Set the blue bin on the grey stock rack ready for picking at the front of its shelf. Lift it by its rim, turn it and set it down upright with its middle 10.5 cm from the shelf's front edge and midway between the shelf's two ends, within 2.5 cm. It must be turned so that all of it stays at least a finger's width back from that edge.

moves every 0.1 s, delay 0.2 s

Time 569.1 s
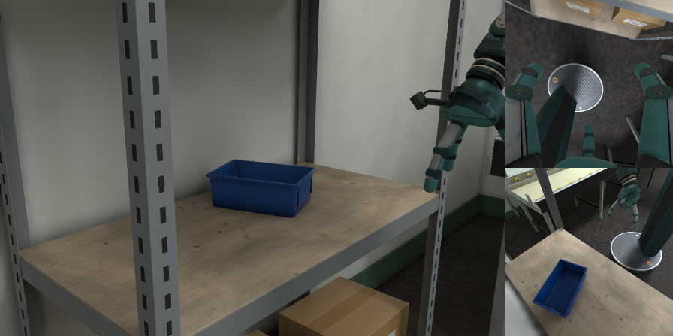C515 R590558450498600501588502548148t500416653i573542653m427542653e642486404

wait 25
R494500508502503501500t500503500i498499500m502499500
R487501517504506502500t500508500i493496500m507496500
R479502526507510503500t500512500i490494500m510494500
R474503533509513505500t500510500i491495500m510495500
R472502536510514505500t500508500i491495500m509495500
R472502537510514505500t500505500i491495500m509495500
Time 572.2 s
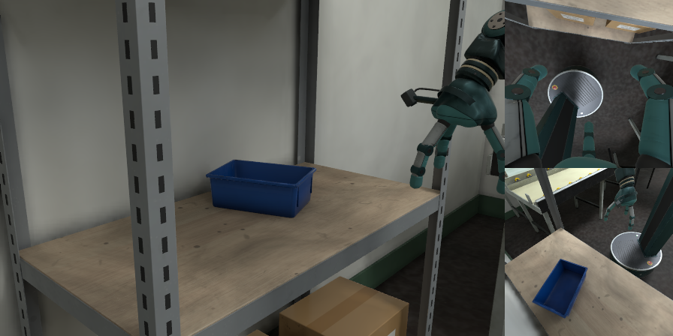C515 R583559459495599509593502538132t500426653i564537653m436537653e638486409

R471502537511514505500t500505500i491495500m509495500
R471502536511514505500t500506500i491495500m509495500
R471503536510514506500t500507500i491495500m509495500
R472503536510513506500t500508500i490494500m510494500
R475502531509511504500t500508500i490494500m510494500
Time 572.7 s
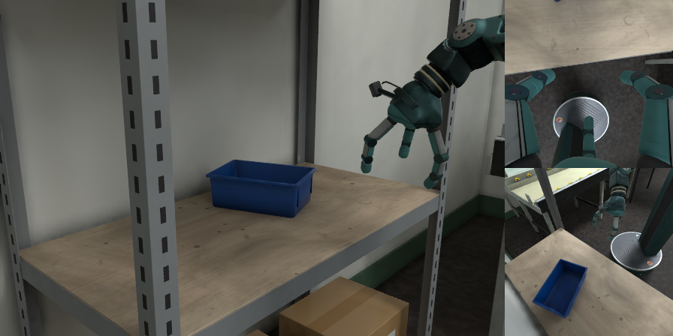C515 R567560480491595529599506512105t500436653i551530653m449529653e628482419

R480501525507509503500t500508500i491495500m509495500
R486501517505507503500t500508500i496498500m504498500
R492501510504504502500t500508500i497498500m503498500
R497500504t500509500
Rt500505499i490494498m510494498
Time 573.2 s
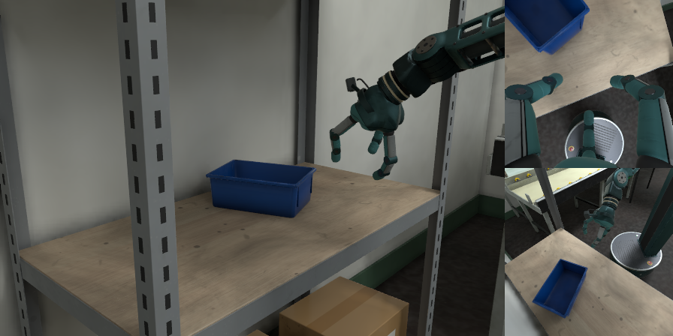C515 R557561494491590542599511496080t500447653i540523653m461523653e618477427

Rt500502500i499499500m501500500
Rt500502500
hold
Ri502501500m498501500
hold
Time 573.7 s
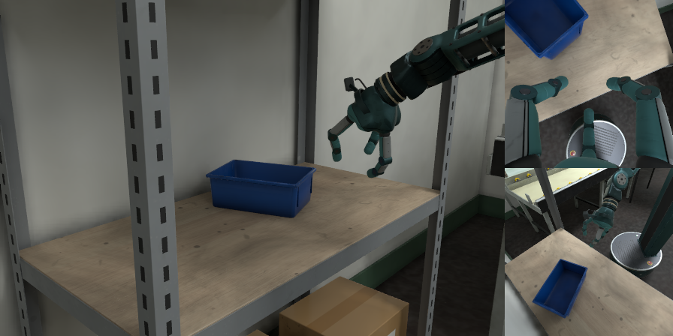C515 R556561495491589544599512495069t500456653i537521653m463521653e617476428

hold
hold
hold
hold
hold
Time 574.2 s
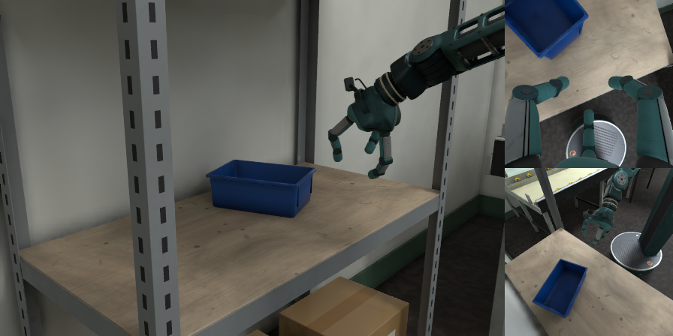C515 R556561495491589544599512495071t500456653i538522653m462522653e617476428

hold
hold
hold
hold
hold
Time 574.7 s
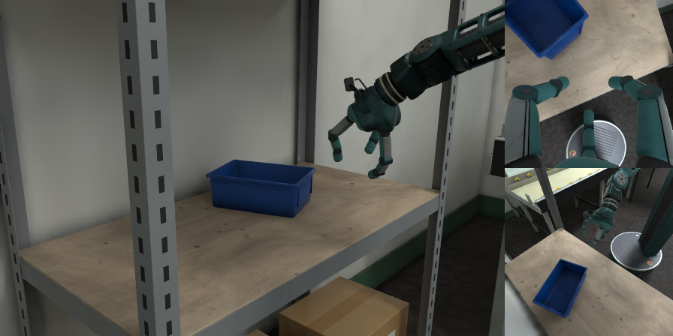C515 R556561495491589544599512495071t500456653i538522653m462522653e617476428

hold
hold
hold
hold
hold
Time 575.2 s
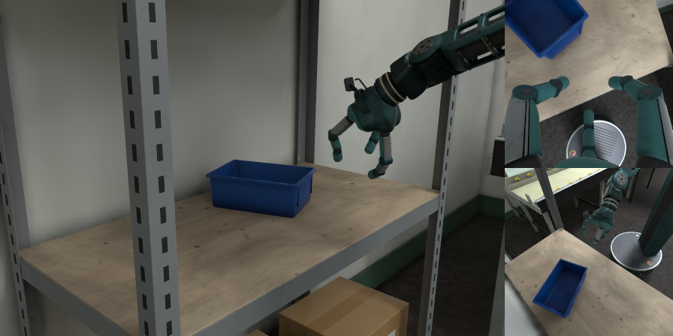C515 R556561495491589544599512495071t500456653i538522653m462522653e617476428

hold
hold
hold
hold
hold
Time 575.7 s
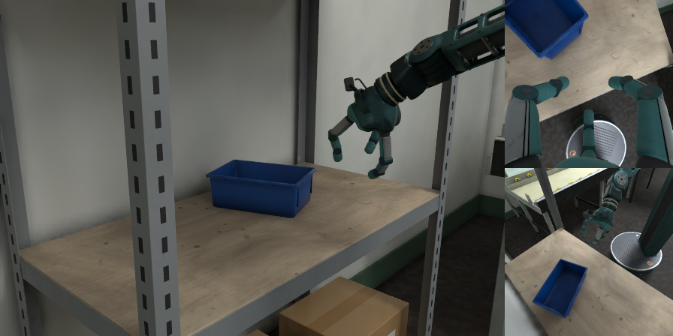C515 R556561495491589544599512495071t500456653i538522653m462522653e617476428

hold
R500499500e502505498
Re503508496
Re504510496
Re504512495
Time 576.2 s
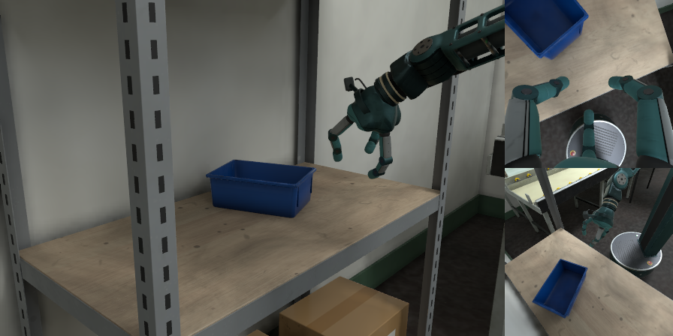C515 R556561495491589544599512495071t500456653i538522653m462522653e618478427

Re505514495
Re505515495
Re505517495
Re505518495
Re505519495
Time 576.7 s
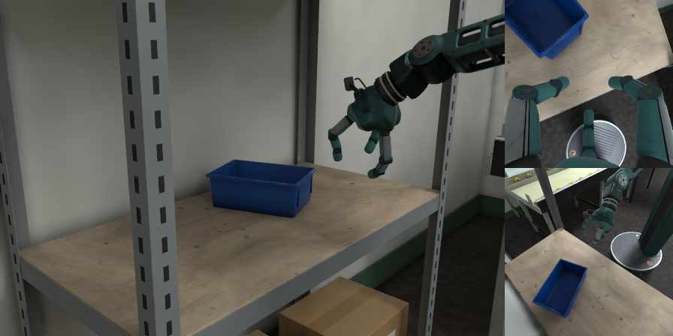C515 R556561495491589544599512495071t500456653i538522653m462522653e620486424

Re504520495
Re504521496
Re503522496
Re503522497
Re502522497
